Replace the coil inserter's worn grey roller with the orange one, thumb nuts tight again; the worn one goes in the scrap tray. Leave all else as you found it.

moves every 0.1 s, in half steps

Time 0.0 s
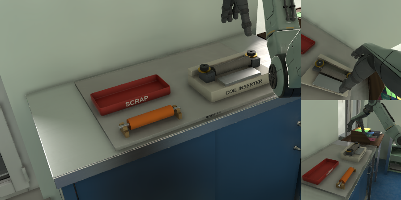C531 R559604525500600500470500595116t519487648i527625649m505626650r484626645e573601432

hold
Rm500498500
Ri497500500m500477498r500488501
Ri495500500m501448482r500451492
Ri493500499m502435455r502430465
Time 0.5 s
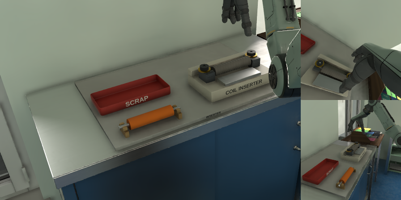C531 R559604525500600500470500595100t519487648i524624649m506587641r483594644e573601432

Rm502452449r503439437
Rm502479463r504470444
hold
Rm501498492r500500491
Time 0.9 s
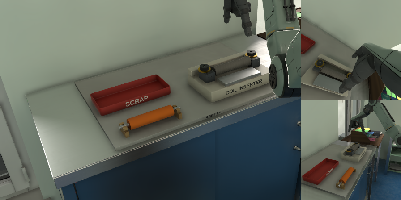C531 R559604525500600500470500595081t520487647i520621650m508553595r487548581e573601431

Ri499500500m500499494r500500497
R511496508500508500500t500503501i500497500
R527492518500520500500t500507501i500494500
R542492529500528500500t500510501i500491500
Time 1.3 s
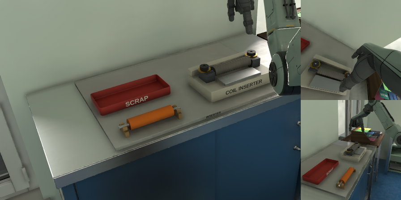C531 R563603528500600499479501598073t520492649i520615650m508552590r487548580e573601433

R551496536502532500500t500511501i500491500
R553498537502534500500t500511500i500490500
R548500532500530498500t500511500i500489500
R531500523500520498500t500510500i500489500
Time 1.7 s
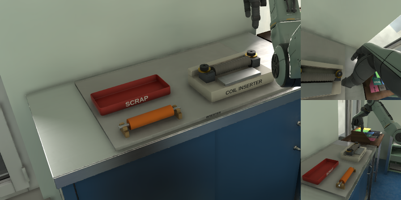C531 R574603535500600500503500600053t520506649i520602650m508552590r487548580e575597436

Rt500510500i500489500
R502500500t500510500i500489500
Rt500509500i500489500
Rt500509500i500490500
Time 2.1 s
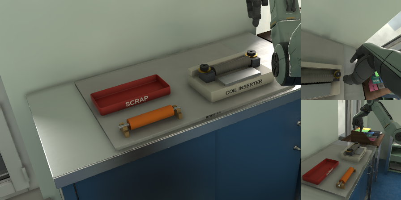C531 R575603536500600500504500600037t520516649i520591650m508552589r487548580e576597437

Rt500510500i500495500
R498508500t500510500i500496500e498510500
R498524500t500502499i500494499e498526500
R500540500t501510498i502486497m500500497r500501497e500540498
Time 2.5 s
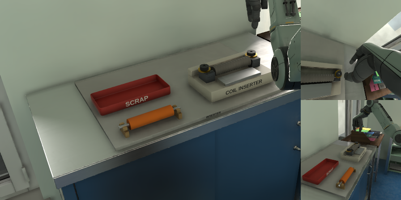C531 R575606536500600500504500600023t520526649i520584650m508552589r487548580e575600436

R500548500t500501500i500499500m500501500r500501500e501546496
R500552500t500503500i500499500r500500501e499546496
R500546500t499499501i498507502m500500502e499544496
R500540500m500500501e500540500
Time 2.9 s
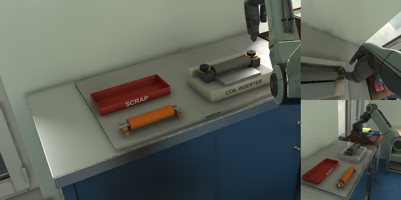C531 R575618536500600500504500600020t520529649i520582650m508552589r487548580e575610436

R500536500i499503500e500540500
R500536500e500540502
R500528500e499536506
R500514500e499522504
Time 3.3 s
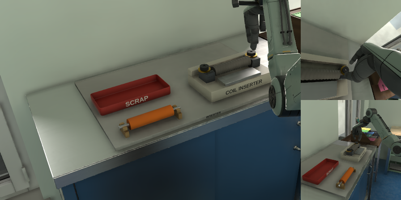C531 R575625536500600500504500600020t519529649i520583650m508553590r487548580e575618436

hold
hold
hold
hold
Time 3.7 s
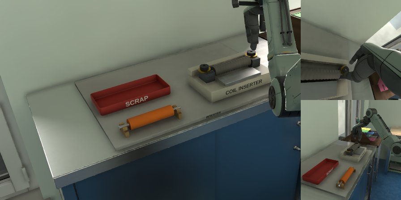C531 R575625536500600500504500600020t519529649i520583650m508553590r487548580e575619437

R500520500500502500500
R500538500
R500538500
R500528500
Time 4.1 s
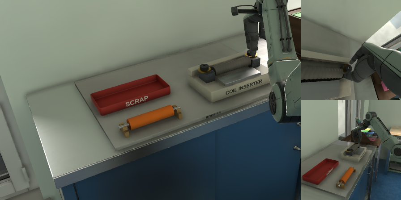C531 R575632536500600500505500600020t519529649i520583650m508553590r487548580e575621434

R500516500
R500506500
hold
hold
R500498500500498500500t500503500i500499500
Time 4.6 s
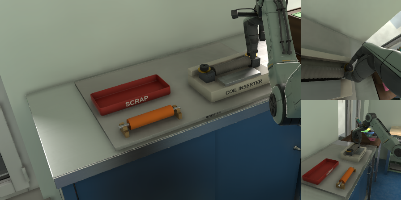C531 R575633536500600500505500600020t519529649i520583650m508553590r487548580e575622433

R500498500500496500500t500506500i500496500
R500500500500496500500t500506500
R500500500500496500500t500505500i501496500
R500500500500496500500t500505500i501496500
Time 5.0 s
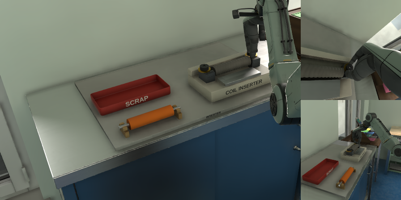C531 R575633536500600500502500600013t520535649i520580650m508553589r487548580e576622433

R500500500500496500500t500505500i500501500
R500500500500496500500t500505499i500495499r500500499
R500500500500492500500t501515495i502485496m500500497r500500497
R500500502500478500500t502523491i504475492m500499496r500500496
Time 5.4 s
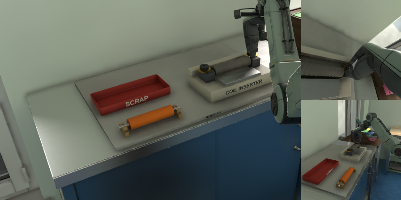C531 R575633536500600500498500600010t520537649i520579650m508553589r487548579e576622433

R500500502500466500500t502525491i504474491
R500500500500460500500t501526491i504474491m500500496r500500496
R498500500500458502500m500500496
R498500500500456502500m500500496r500500497
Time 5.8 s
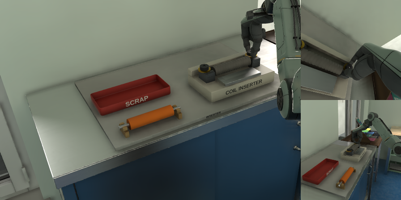C531 R575633536500600500470500595009t525537649i520578650m508552584r487548574e581620435

R496500499500454500500t496526491m500500496r500501497
R496500499500448500500
R496500499498442502500t494525491m500500496r500501497
R496500499498440502500
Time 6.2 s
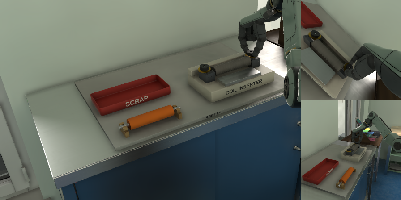C531 R575633536500600500435500576009t521537649i520578650m508552579r487549571e585614440

R498502500500440500500t499526491m500501497r500501497
R500502500500440500500
R500500502500444500500
R498500502500466500500t503527490m500501499r499502499
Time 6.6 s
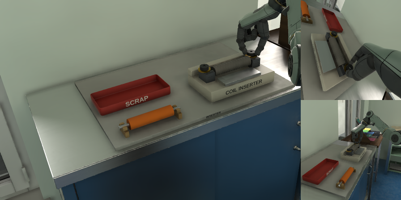C531 R575633536500600500411500545010t518537649i521577650m508553577r487550568e589603448

hold
hold
Rt502520493i503482494
R498498502t501507498i501494498r500499500
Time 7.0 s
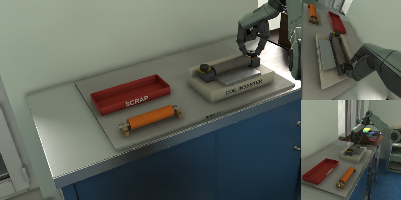C531 R575633536500600500407500536011t519536648i521577650m508554576r486552567e589602449

R498496502t500499500i500501500
R498494500
R498484500i500501500
R500478500t500501500i500501500
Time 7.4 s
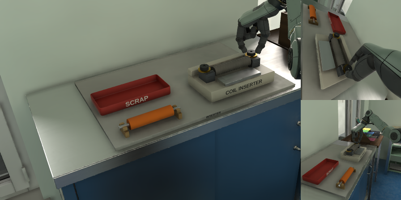C531 R575631536500600500407500536014t519534649i521578650m508554576r486551567e589602450

R500484500t500498500i500503500
Rt500494500i499506500m500499505r501499505
Ri499504500m500498509r501497507
Rt501496500m500498509r500498509
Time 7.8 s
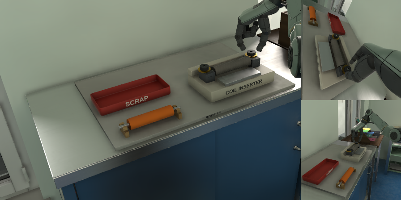C531 R575629536500600500407500536020t518529649i520583650m508552582r487549573e589601450

R500500500500504500500t501504500i500499500m500500509r500499508
R500500500500530500500t501507500i501496501r500500506
R500500500500558500500i501492501
R500500498500572500500t500505500i500496500
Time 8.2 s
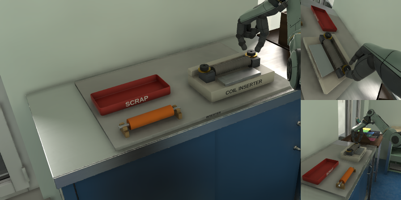C531 R575629536500600500422500562012t520535649i521578651m508553589r487549580e588607446

R500500498500578500500t500504500i500495500
R500500498500582500500t500502499i500495499
R498500500500584500500t501509497i502488497m500500498r500500497
R498502500500584500500t500499500i500498500m500500501r500499500
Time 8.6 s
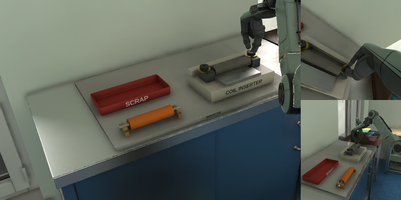C531 R575629536499600500474500597001t520541647i522569649m508553588r487549579e581618437

R498502500500584498500t500505499i501495499m500500499r500500499
R500500500500584498500t499495502i499505502m500500501r500500501
R500500500500582498500t500499500i500499500
R500502500498584498500t499498501i499504501r500500501
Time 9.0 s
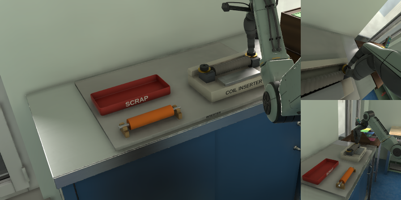C531 R575629536499600501538500593004t520539648i521571650m508553589r487548579e572621434

R498500500498584498500
R498500502498584498500
R500500502498584498500
R500500500498584498500
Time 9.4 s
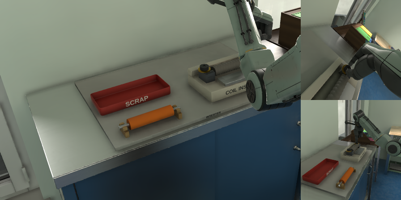C531 R575629536499600501582500557005t519539649i521573650m508553589r487548580e563615440

R498500500498562500500
R498500500498526500500
hold
hold
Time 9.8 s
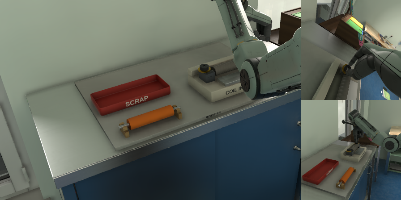C531 R575629536500600500595500533005t519539649i521573650m508553589r487548580e560609445

hold
R500512500
R500522500500494500500
R500518500500466500500
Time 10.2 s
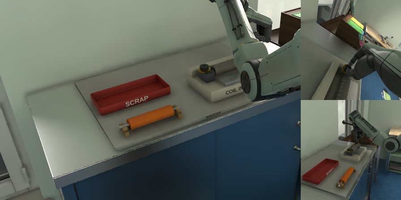C531 R575630536500600501593500538005t519539649i521573650m508553589r487548580e560610444

R498518500498434500500
R498516500498418500500
R498516502498416502500
R498518502498416502500t501499500i500502500
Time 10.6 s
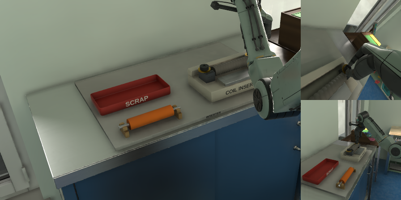C531 R575630536501600501555499583005t519539649i521572650m508553589r487548580e566619436

R498516500498416502500i500502501
R498516500498416502500i500503501
R496516499498416502500
R496516499498416502500
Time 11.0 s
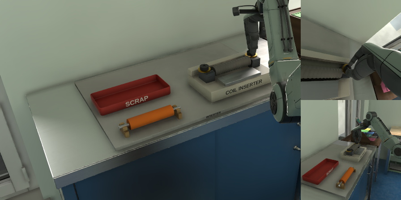C531 R575630536501600501495499600006t520538649i521573650m508553589r487548580e576621434

R496516499498416502500i499503501
R498516500498416502500t500501500
R498516500496416501500i499504501
R496516499496416499500
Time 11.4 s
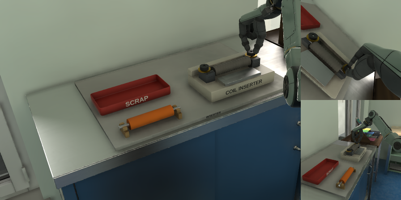C531 R575630536501600501437500577006t520538649i521572650m508553589r487548580e584615440

R496516497498416500500
R496508497498438502500
R498496498496472501500i499505502
R496492497
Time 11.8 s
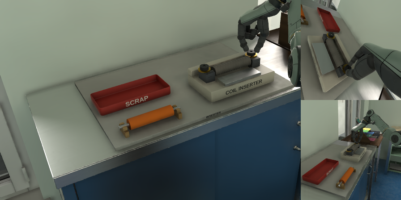C531 R575630536500600500413500550007t519539649i521576651m508553589r487548580e589606447

hold
Ri500498499
Ri501497499
hold
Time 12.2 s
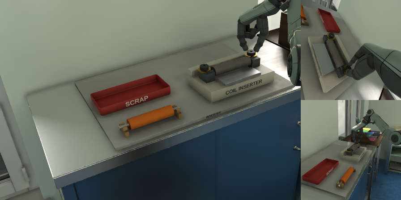C531 R575629536500600500413500550006t519539649i521575651m508553589r487548580e588605447

R500500502500522500500
R500498500500556500500
R500498498500576500500
R500500498502584500500
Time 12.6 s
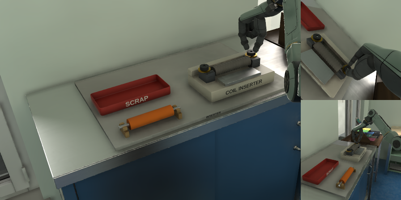C531 R575629536500600499443500582006t519539649i521574651m508553589r487548580e586613442

R498500500502586498500
R498500500500584498500
R498500500500582500500
R500502500500582500500
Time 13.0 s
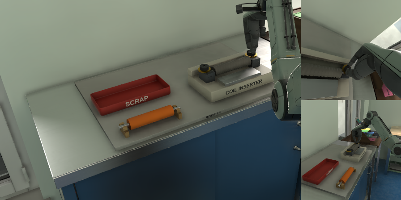C531 R575629536499600500504500600006t519539649i521574651m508553589r487548580e577620435

R500500500500584498500
R498500500498584498500
R498500502498586498500
R500500502498586498500
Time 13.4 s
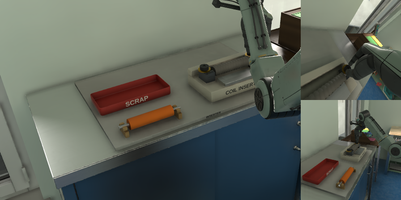C531 R575629536499600500565500576006t519539649i521574651m508553589r487548580e567619437

R500500500498584498500
R498500500498582498500
R498506500498564498500
R500518500498530498500
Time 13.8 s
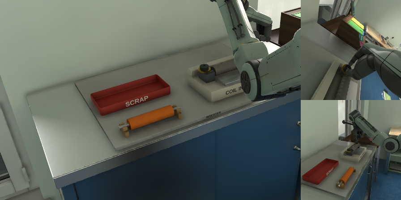C531 R575630536500600501594500533006t519539649i521574651m508553589r487548580e560610444

R500520500498488500500
R500516498498448500500
R500514498498424500500
R498514500498414500500t499500500i499500500
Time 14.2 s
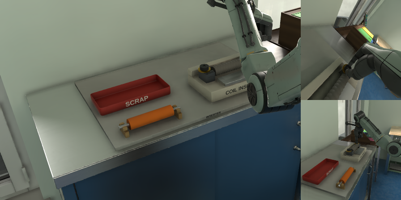C531 R575631536500600501574499568006t521539649i521574650m508553589r487548580e563616439

R498514500498412500500
R498514500498414500500
R498514500498414502500t499500500
R498514500498416502500
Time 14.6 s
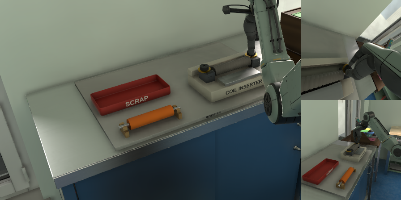C531 R575631536501600501518499598006t520539649i521574650m508553589r487548580e572621434

R500514500498416502500t499500500
R500514498498416502500i500499500
R498514498498416502500
R498514500498416500500
